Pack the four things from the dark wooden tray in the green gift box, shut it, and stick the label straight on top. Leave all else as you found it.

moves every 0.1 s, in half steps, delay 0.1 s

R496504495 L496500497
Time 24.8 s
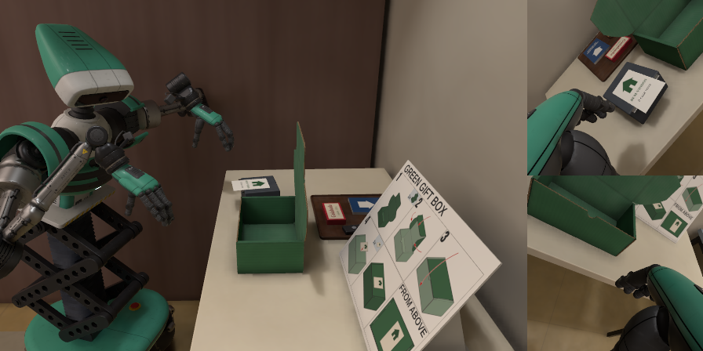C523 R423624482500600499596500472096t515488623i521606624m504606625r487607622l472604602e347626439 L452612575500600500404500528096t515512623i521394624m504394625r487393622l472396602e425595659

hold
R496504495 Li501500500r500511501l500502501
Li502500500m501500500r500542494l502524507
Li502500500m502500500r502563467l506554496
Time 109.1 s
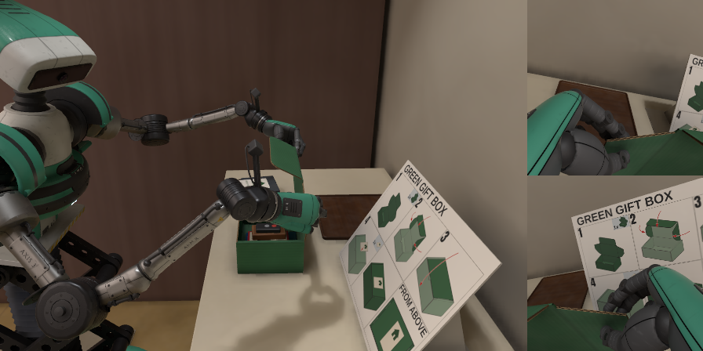C523 R518606450517557580598499480010t515533624i523559625m506558625r490540566l479539560e412620392 L517606538518557420402501478004t515465625i525447626m506445626r490460566l479461560e400602589

R496502500t499503500i500496500m500495500 Lt500498499i499503499m500501499
R487502502500512500500t499503500i500496500m500495500 L486502498500488500500t501493497i499505498m499503497l500500499
R473502504499526498500t500504500i500496500m501500500 L473502495500474500500t501488496i498508498m499505497r500500497l500500497
R458500509499542498500t500501500i500500499m500499499r500500499 L460504491500458500500t502486495i498508497m499507497
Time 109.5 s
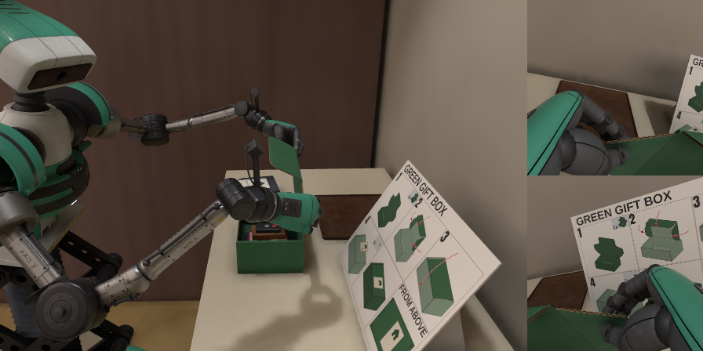C523 R518606450519557580597499477003t515536624i524554625m506553626r490540566l479539560e411621392 L516607537521557421403501476000t515463625i524449626m506447625r490460566l479461559e399601590

R450500516501550497500t501506498i499499499m500496497r500500498l500500499 L452504483499450498500r500500497l501500497
R448500525504556498500t501509497i499497499m499491496r500500497l500500497 L448504472499446498500m500508496r500500497l501499497
R447500532504558498500t502510496i499496499m499491496r500500497 L449504465497442499500i498506498
R451500546502556499500t503509497i499496498m499489495r500500497l501500497e504526578 L453504454497444499500r500500497l500500498
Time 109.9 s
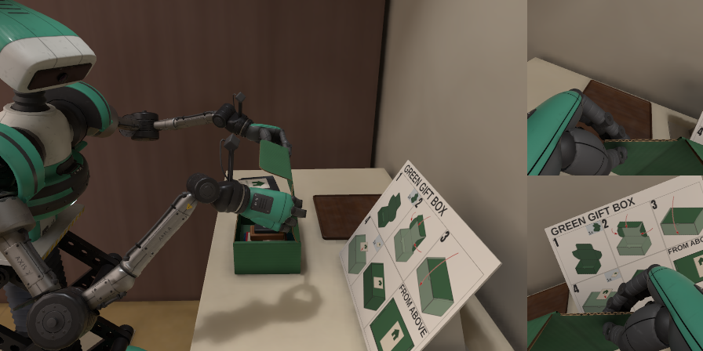C523 R511606452544557569585498447000t514539623i523552624m507555626r490540565l479539558e404628396 L509607535545558432416502446000t514461624i524450625m506446626r490460562l479461556e390601595

R456500557502552499500t505507498r500500497e516514583 L461504443497448499500t503489496i498508497r500500497l500500498
R464502564502544499500i499494498r500500497l501501498e524502577 L469506437497456499500
R470506566503536496500i499494498r500500497l500500498e523496566 L473510435498464496500m499504498r499499498l500499498
R466518554503522492500 L468520442499478494500t498486495m499502499
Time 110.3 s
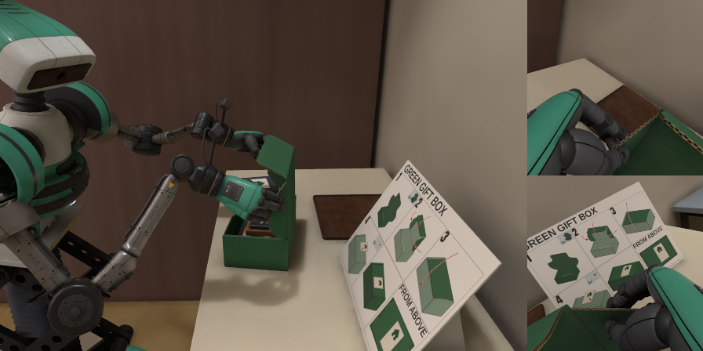C523 R502606461568556546557499418000t514541623i523553625m508555626r490540560l479540555e406633413 L501607526570556455445502417001t519463624i526445627m507449624r491460558l479460553e398614583

R458532536501510488500i498492497r500501497l500500498 L458534458499492489500
R451544519500498487500i499493497m498493496l500501498 L453546476500502487500t495487496i495516495r500499499l500499499
R453554514499494485500 L453554485501508484500
R460560508499490485500 L461562488502512486500e451508522
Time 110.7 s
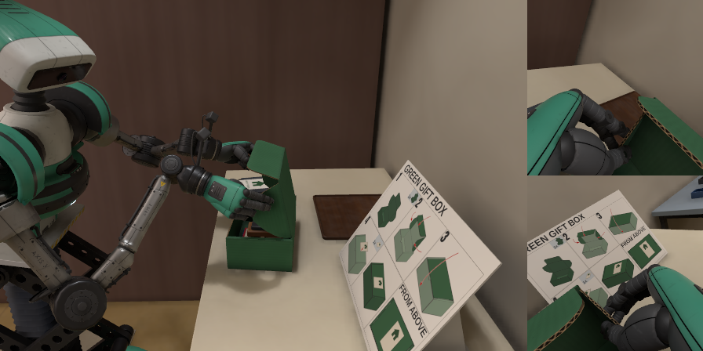C523 R496610466576550541549495413002t517538624i524556626m507554626r490541558l479540553e400636413 L495611522578550462454505412004t519463625i528441628m506449624r490459557l479459552e395618581

R466566508499488485500t499508497r499501499l500501499 L466566490503516488500t494486495m500501500r500498499e453502523
R472572507498486487500 L471578490504516489500t495486495i493518495m500504498e458502518
R476570505498486487500t495506498i497488496r500501499 L476572496503514488500
R482552504498488492500i497487496m500491497r500502499 L484544503504510489500t500496499i498505498m500501499
